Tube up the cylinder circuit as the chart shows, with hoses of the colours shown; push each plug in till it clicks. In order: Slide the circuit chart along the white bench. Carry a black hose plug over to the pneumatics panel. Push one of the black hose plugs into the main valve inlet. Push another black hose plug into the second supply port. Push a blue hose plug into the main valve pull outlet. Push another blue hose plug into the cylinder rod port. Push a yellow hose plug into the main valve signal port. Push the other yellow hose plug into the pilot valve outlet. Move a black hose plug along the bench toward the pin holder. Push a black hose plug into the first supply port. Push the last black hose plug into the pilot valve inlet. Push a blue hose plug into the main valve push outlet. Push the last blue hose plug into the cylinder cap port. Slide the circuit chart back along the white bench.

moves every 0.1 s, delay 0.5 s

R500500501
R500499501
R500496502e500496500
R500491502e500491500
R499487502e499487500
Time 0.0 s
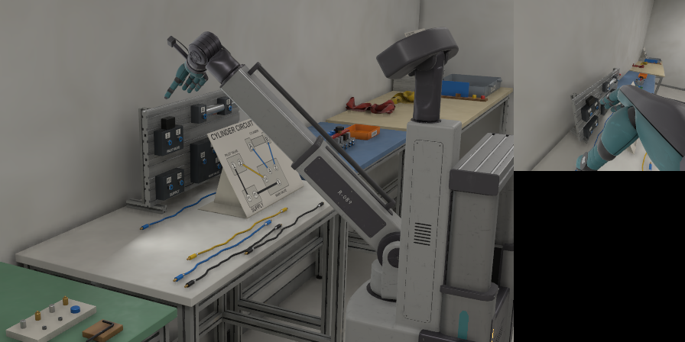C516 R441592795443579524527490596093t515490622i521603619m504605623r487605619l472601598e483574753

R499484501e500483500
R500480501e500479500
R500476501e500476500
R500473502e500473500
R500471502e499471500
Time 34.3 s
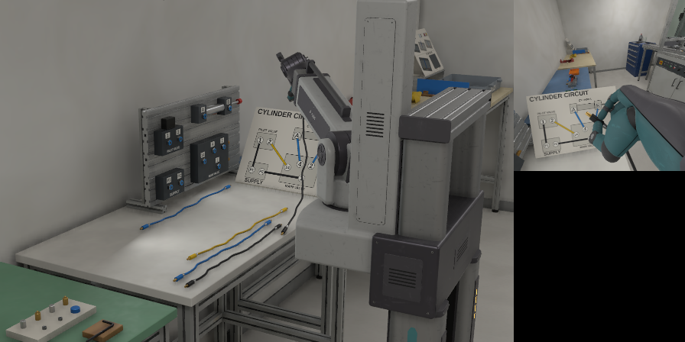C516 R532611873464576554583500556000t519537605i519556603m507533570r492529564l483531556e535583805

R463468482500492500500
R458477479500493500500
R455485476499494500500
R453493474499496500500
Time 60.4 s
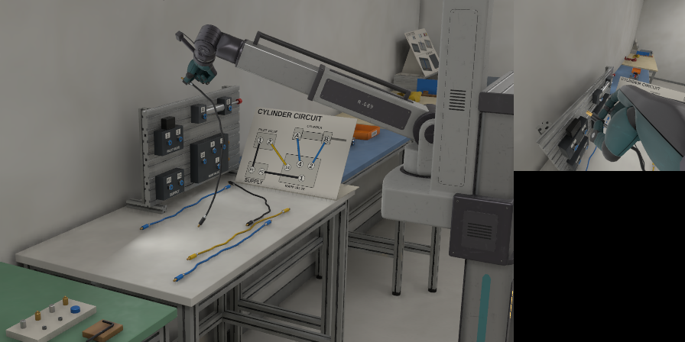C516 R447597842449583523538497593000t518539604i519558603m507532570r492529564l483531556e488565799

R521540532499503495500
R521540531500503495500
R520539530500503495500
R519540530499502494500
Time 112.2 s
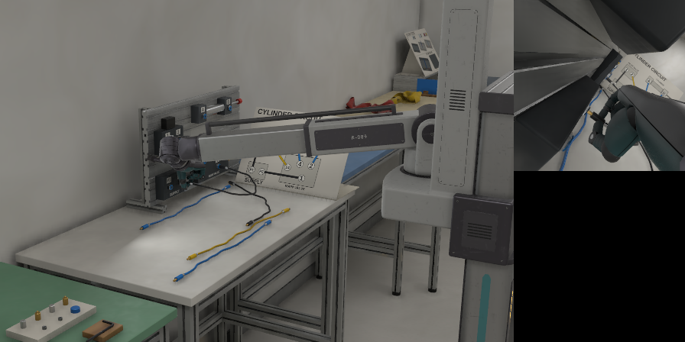C516 R445684859507597525540474588000t519537603i519558604m507533570r492529563l483531556e458639816

R499501501504499510500
R498501501504499509500i504482486
R498501501504499507500
R497501501503499505500
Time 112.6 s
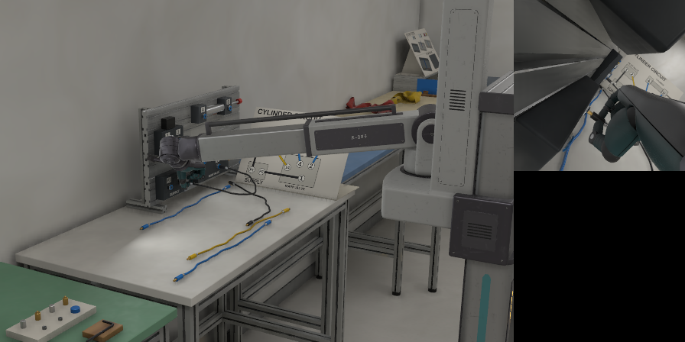C516 R445684859506597525541474588000t519537603i519558604m507533570r492529563l483531556e458639816

R496501502
hold
R497500502
hold
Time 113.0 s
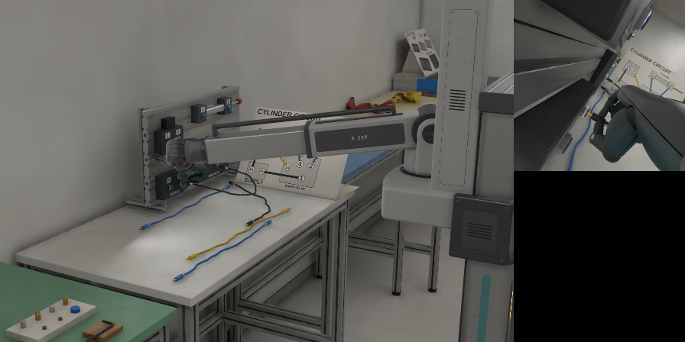C516 R444684859493595531543475587000t518538603i519558604m507533570r492529563l483531556e463640814

hold
hold
hold
hold
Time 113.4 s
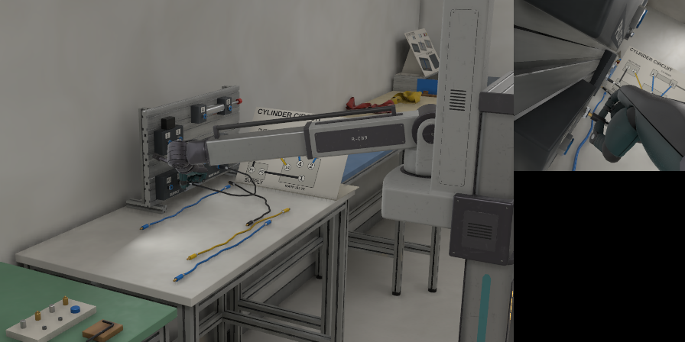C516 R444684860489594533544474586000t518538603i519558604m507533570r492529563l483531556e464641813

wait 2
R496501501t504520486i505480483
R495502501i505479483
R494501502i505479482
R494501502
R493501503
R492501503
R492501504
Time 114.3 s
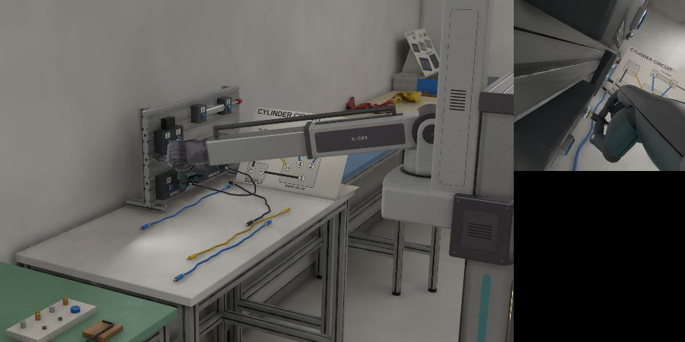C516 R443684860489594533544474586000t518538603i519558604m507533570r492529563l483531556e464641813

R494501503
hold
hold
hold
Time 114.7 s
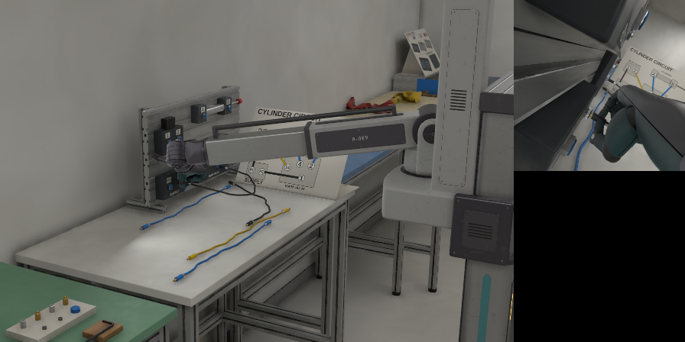C516 R443684860489594533544474586000t518538603i519558604m507533570r492529563l483531556e463642814

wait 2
R498500501
R501500500
R502500500
R502500500t502521485
hold
Rt501519487i504481485
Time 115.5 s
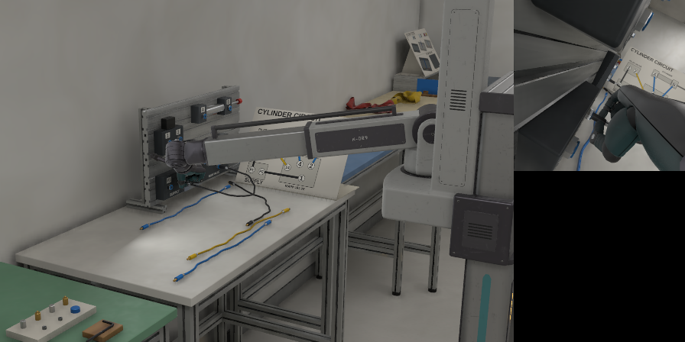C516 R442685861489594533544474586000t518538603i519558604m507533570r492529563l483531556e462642814

Rt502521485i505479482
hold
hold
hold
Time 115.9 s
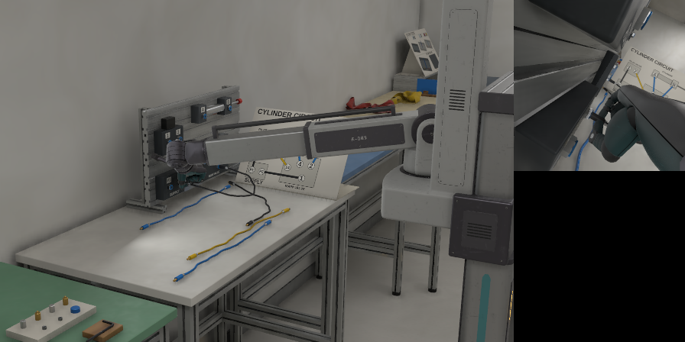C516 R442685860489594533543474586000t519538603i519558604m507533570r492529563l483531556e463641814

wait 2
Rt500511493i502488492r500500499l500500501
Rt499500500i501500500r500500501l501500500
Rt500499500i499500500r499500500l501500500
R501500500i498500500r500500499l501500500
Rt500499499i499500499r500500499
Rt500498500m500500501r500500501l500500501
Rt499495500i499504500m500500502l500500502
Rt499490502i499508501m500500506r500500503l500499505
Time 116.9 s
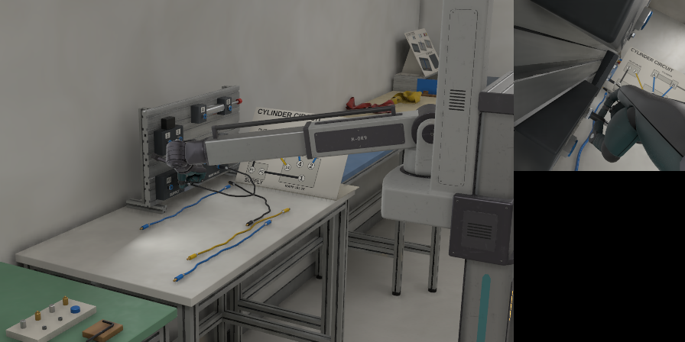C516 R443685860490594533543474586000t519538603i521559604m507533570r492529563l483531556e463641814

Rt499492501i499510501m500500508r500501509l500500506
Ri499505500m500502508r500501507l500501507
Rt499499499m499503509l500501505
Ri500499500m499503508r499502506l500501507
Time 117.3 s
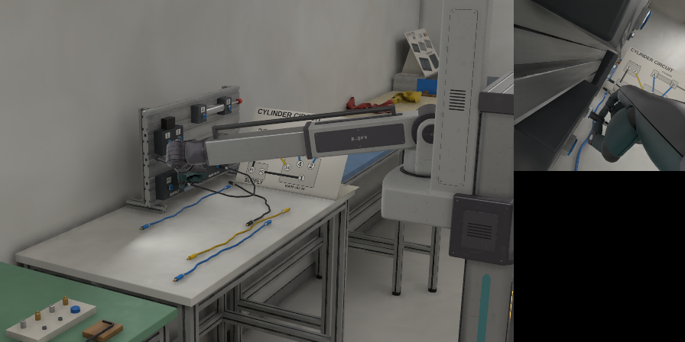C516 R443685860490594533543474586000t519536603i519560604m507533570r492529564l483531555e463641814

Rr499501503l500501504
Rr500501503l500501504
Rm500501502r500501502l500501502
Rl500501502
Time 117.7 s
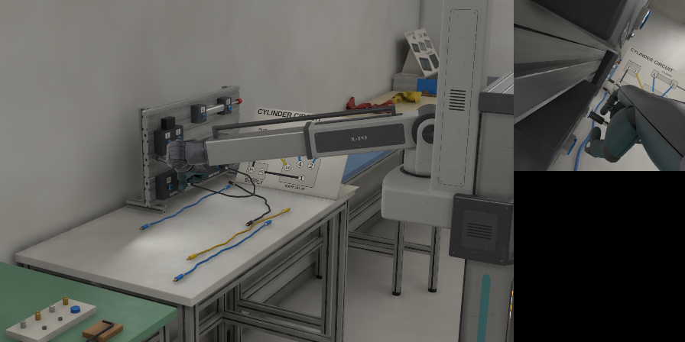C516 R443685860490594533543474586010t518527604i518569605m507533578r492529571l483531562e463641813

Rl500500502
R502493497
R505480491499499501500
R504475484499494501500l500500501
R500480478499488501500
R497490475498484501500l500500501
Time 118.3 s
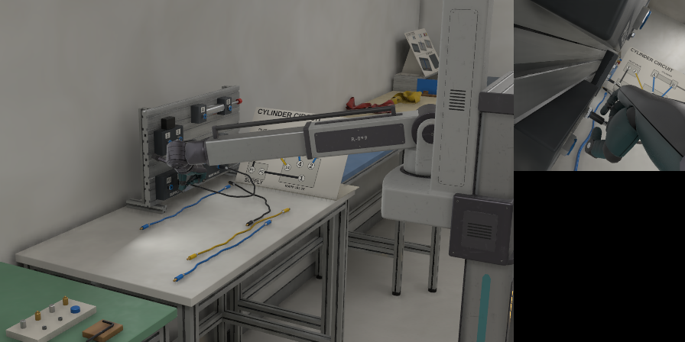C516 R443685860490594533543474586011t517527604i518569605m506536586r491531577l482533568e463641813

R495497476497482501500
R495502476497481501500
R495505477497481501500
R495508479497481500500
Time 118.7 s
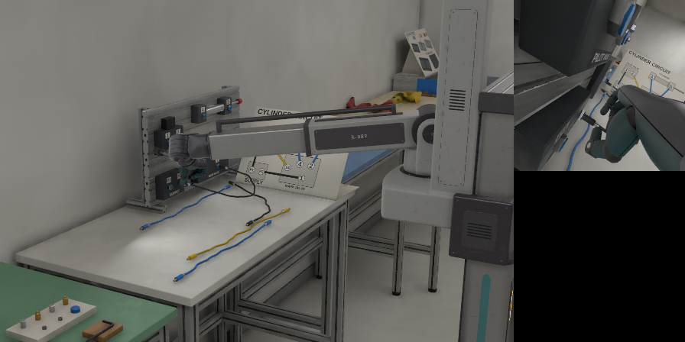C516 R444678856487594532540475588011t517527604i518569605m506536587r491532578l482532570e467635810

R495510479496481500500
R494510480496481500500
R492510481496481500500
R491511482496482500500
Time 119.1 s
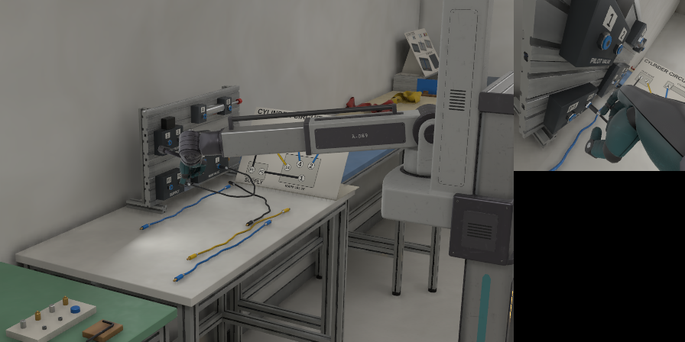C516 R442676844479595524516479596011t517527604i518569605m506536587r491532578l482532570e476632802

R490510483497482500500
R489509484497481499500
R488509485496481499500
R486508485496481499500
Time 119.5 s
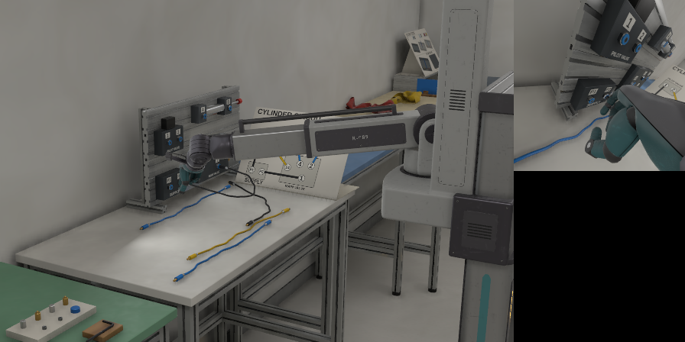C516 R439680834474596513487484598011t517527604i518569605m506536587r491532578l482532570e484634799

R485508486496481498500
R484508487497482498500
R485508489497483498500
R486509490497484498500
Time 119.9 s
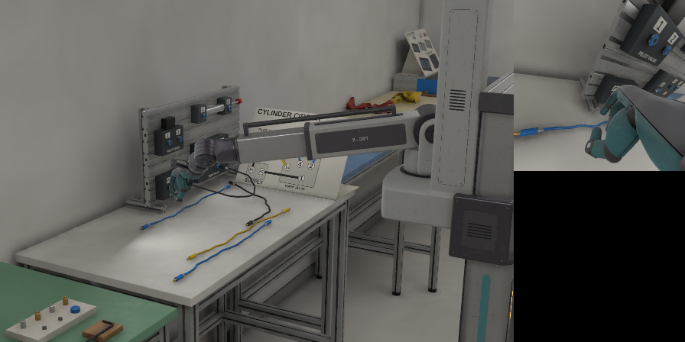C516 R434684825473596501460488591011t517527604i518569605m506536587r491532578l482532570e487636799

R487509491498486498500
R489509492498487498500
R490509493498489499500
R492509494498491499500
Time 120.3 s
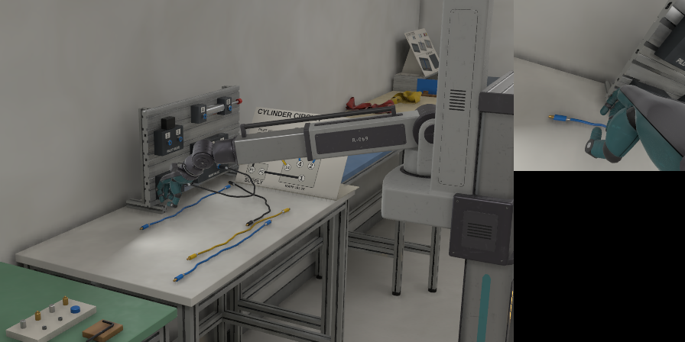C516 R428688818477597489436493576011t517527604i518569605m506536587r491532578l482532570e484638801

R494508496499492499500
R496505498499495500500
R498502499499498500500
R500500501
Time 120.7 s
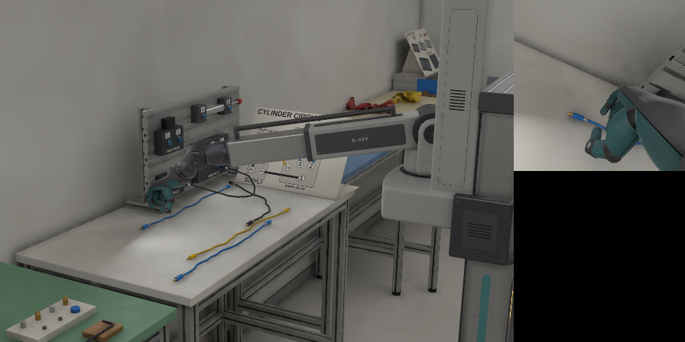C516 R423692813484597482420498560011t517527604i518569605m506536587r491532578l482532570e479640804

hold
hold
hold
hold
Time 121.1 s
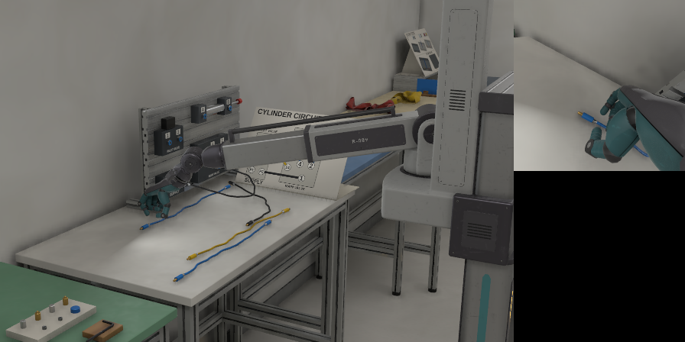C516 R420695810487597479414500551011t517527604i518569605m506536587r491532578l482532570e476643806

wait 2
R493507499500498500500
R486514498500497500500
R486517499500497500500
R491516500
R496513500500499500500
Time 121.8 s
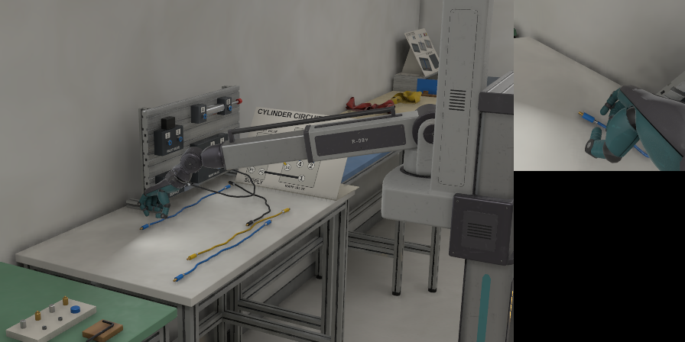C516 R420695810488597479414500551011t517527604i518569605m506536587r491532578l482532570e476643806

R499510500
R501506501
hold
Rt500500501
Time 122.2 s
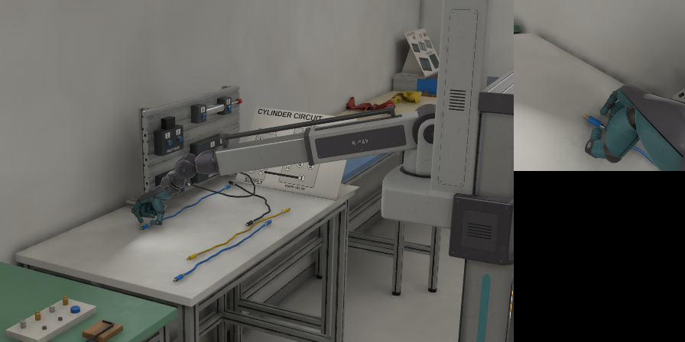C516 R415701809489597479412500547011t517527604i518569605m506536587r491532578l482532570e471647806

hold
Rt500501501i500499501
Rt500504501i500496501
Ri500496500
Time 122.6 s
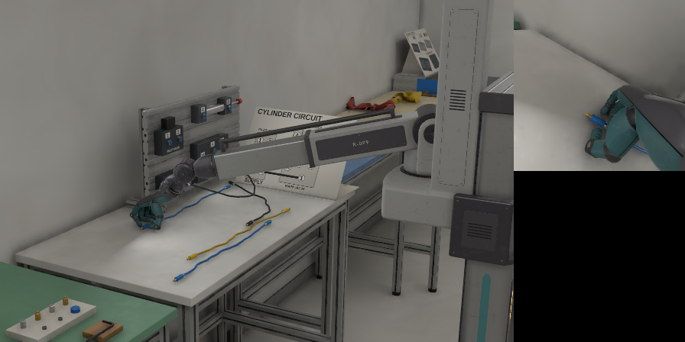C516 R414704809488597479412499547010t518527603i518568604m506536587r491532578l482532570e470650806

Rt500504500i500496500
Ri500496500
Ri500496500
Rt499502501i500496500
Rt499503501i500496500
Rt499503501i500496500
Rt500503501i501496499
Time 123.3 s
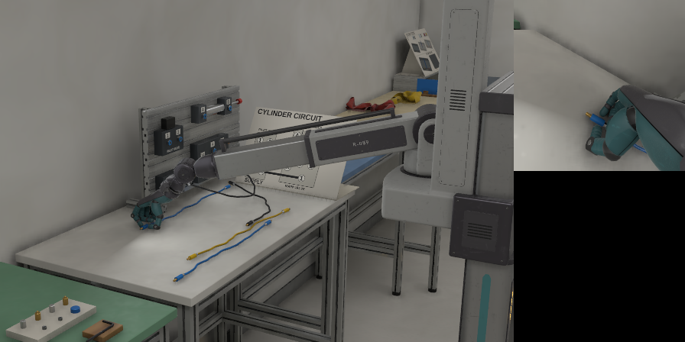C516 R414704809488597479412500547005t518530604i518565604m506536587r491532578l482532570e470650806

Rt499503501i500498500
Rt500503499i501496498m500499499r500499498l501500500
Rt501508496i502491494m500498496r500499496l501499497
Rt501512493i503487491l502499496
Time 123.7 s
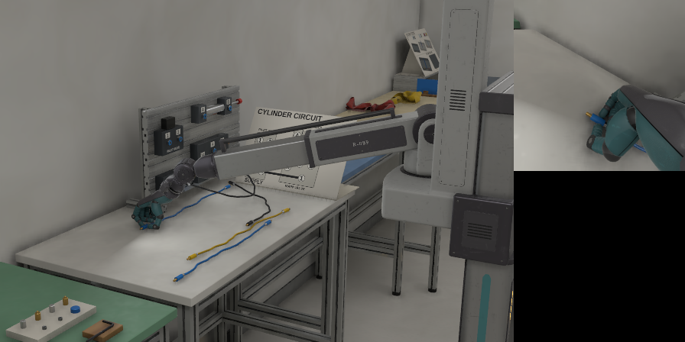C516 R414704809489597479412500547000t518533603i519560604m506536587r491532578l482532570e470651806

Rt501510494i502488492m500498496r500499496
Rt500512494i502487492m500498496r500499496l502500496
Rm500498496r500499496l501499496
Rm501499496r500499496l501499496
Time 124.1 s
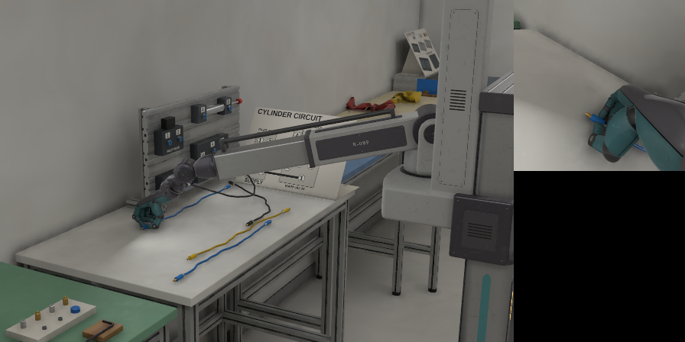C516 R415704809489597479412500547000t518535603i519558604m506536587r491532578l482532570e470651806

Rm501499496r500499496l501499496
R499502501t501514492i503485490m500499496r500499496
R499499501498501501500t501515491i503484489m500499496r500499496l500500498
R500496501495502503500t501515490m500499496r500499496l500501498
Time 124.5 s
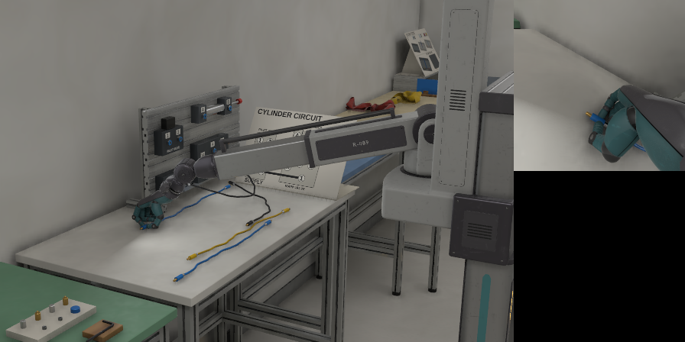C516 R415704809489597479412500547000t519537603i520557603m506534582r492530574l483531565e470651806

R500490501492502505500t501514491i503486491m500500496r500500496
R501484500490503505500t501509494i502490494r500500496l500501498
R502474494490504506500t501506496i502493496m500500497r500500496
R502463486490505506500m500501498
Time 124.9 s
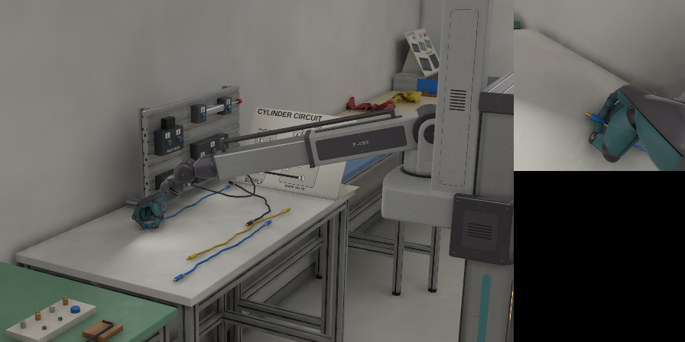C516 R414704809489597479412500547000t518537603i520557603m507532577r492529570l484530560e470651806

R503456480492505505500i500492495m500501498
R504454477494505504500t501507495i500491495r500501498
R504452476494505504500t501509493i501490493
R503450476494505504500t501511492i502488492
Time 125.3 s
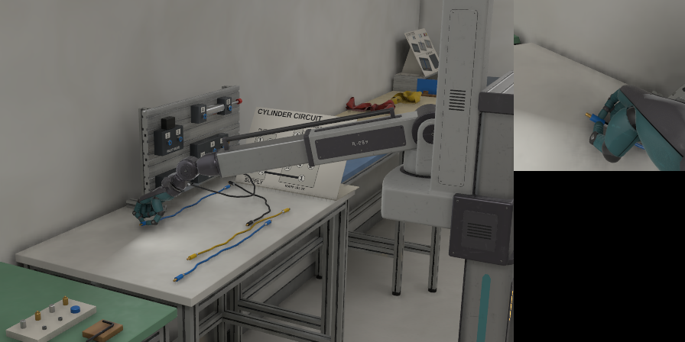C516 R414700808482593469413500550000t518537604i520557604m507532572r492528566l483531557e473649809

R504450480495506503500t501513491i502487491
R506450483496507503500t502514490i503486490
R506448487497508503500t502516489i502484489
R506447489497508502500
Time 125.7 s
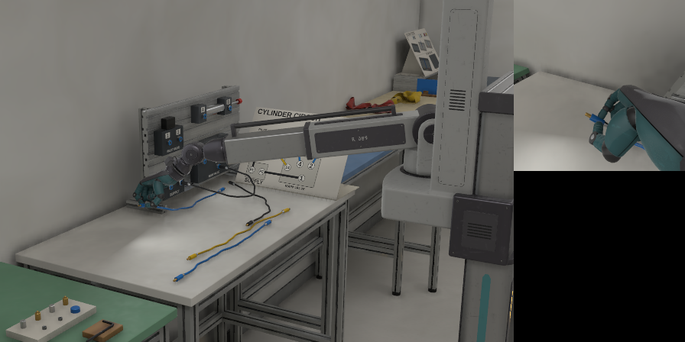C516 R415682800472587460418500557000t518537604i519557604m507533570r492528564l483531556e478636803

R507447492498509502500
R508446495498510502500t502516488
R508446497498510501500
R508446499499510501500
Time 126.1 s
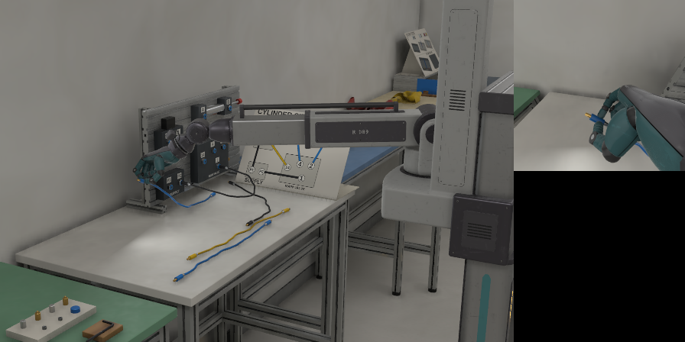C516 R417659790464583457423500564000t518537604i520557604m507533570r492529564l483531556e483619794

R508446499500510501500
R508446500500511501500
R508446501499511500500
R508446503499512500500
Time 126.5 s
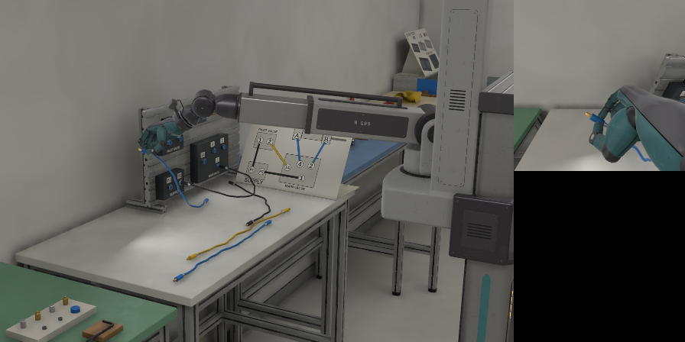C516 R420635786455580460433500575000t518537604i519556603m507533570r492529564l483531556e488600787

R511447508500514500500
R513450513500516500500
R515459521500517500500
R517470530500518499500
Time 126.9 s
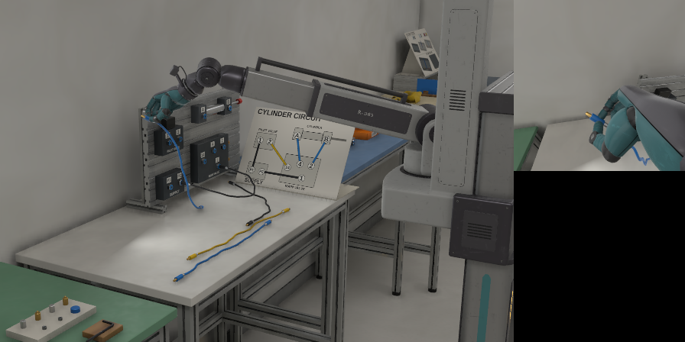C516 R423611786448579468446499584000t518537604i519556604m507533570r492529564l483531556e491580781

R519485539501519498500
R519497544501518498500
R520508547502516497500
R522514549503514497500
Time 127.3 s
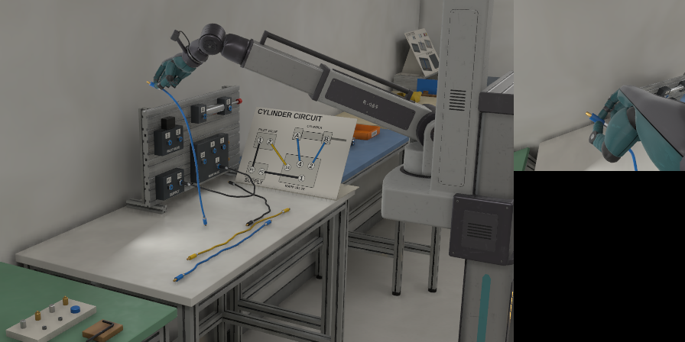C516 R428588789442578478465500594000t518537604i519556604m507533570r492529564l483531556e493560776

R522519547503512496500
R522523546504509495500
R523526545505507495500
R524527543505505495500i503485490
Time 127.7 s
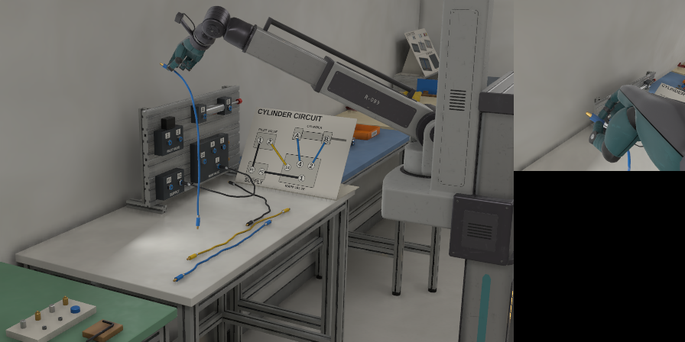C516 R436579804439579495492500600000t518537604i519556604m507533570r492529564l483531556e494553780

R523528542505504495500
R523528541505503495500
R523530540506503495500
R523530540506503495500
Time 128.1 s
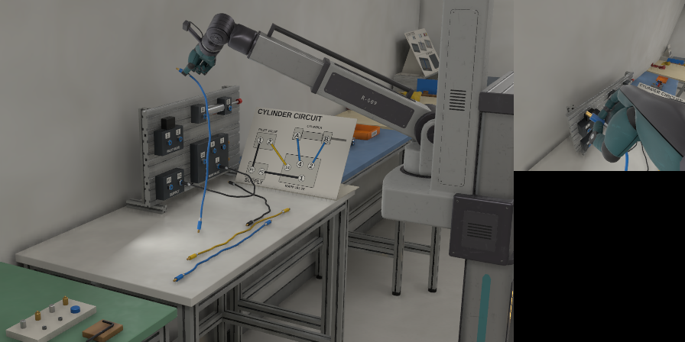C516 R446587825443582509510495599000t518537604i519556604m507533570r492529564l483531556e498559791

R522531540505502494500
R522532540505503494500
R521532538506503494500
R521533538506503494500
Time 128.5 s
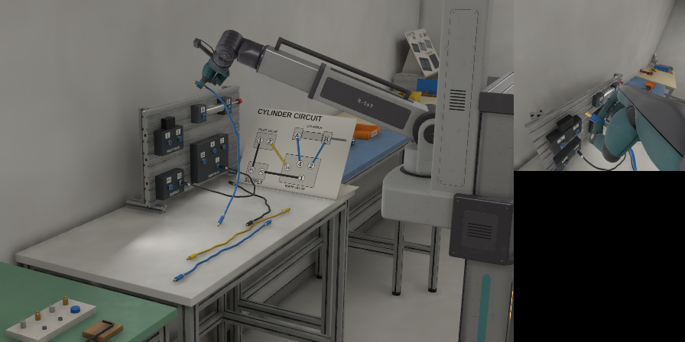C516 R457599843450585519515487598000t518537604i520557604m507533570r492529564l483531556e504571803

R520534538505503494500
R519535537505503494500
R518536536506504493500
R517537536506504493500
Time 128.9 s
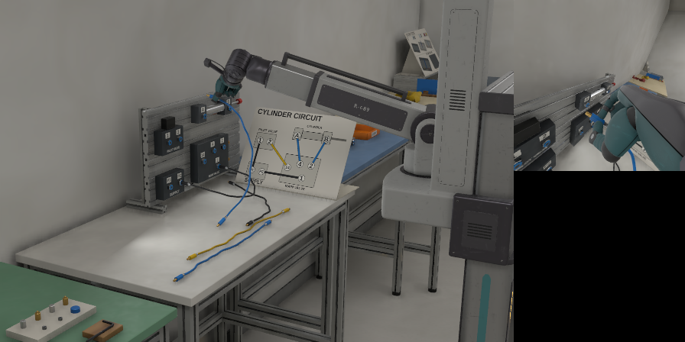C516 R467613861458586527517478596000t518537604i520557604m507533570r492529564l483531556e510584814

R516538535505504493500
R515539534505504493500t502516487
R514537533505504493500
R513534531505504494500
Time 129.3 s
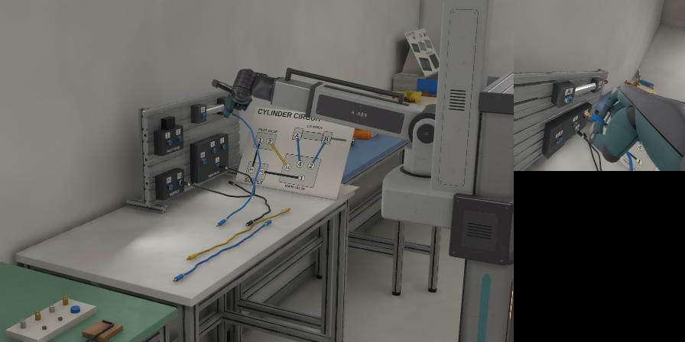C516 R477628877466587536519468593000t519537604i520557604m507533570r492529564l483531556e515598825

R512531528504503495500
R511528525503503495500
R510524522503503495500
R508521519503502496500t500515488i502487492
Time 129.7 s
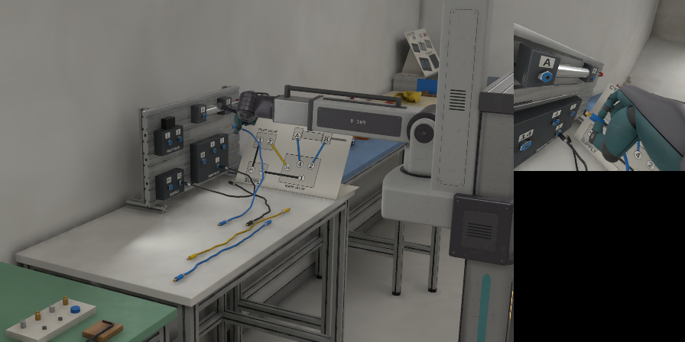C516 R485645893478586545520459589000t519537604i520557604m507533570r492529564l483531556e516614835

R506517515502502497500t500513489i502488493
R505514512502502498500t500508493i501493496l501500500
R503508507t500507494i501493497
R501503503500500499500i501493496
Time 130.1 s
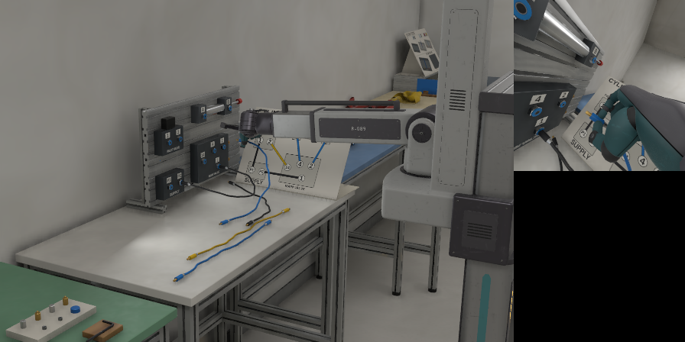C516 R491659906488585551521452585000t519538604i520557604m507533570r492529564l483531556e516628844

hold
hold
hold
hold
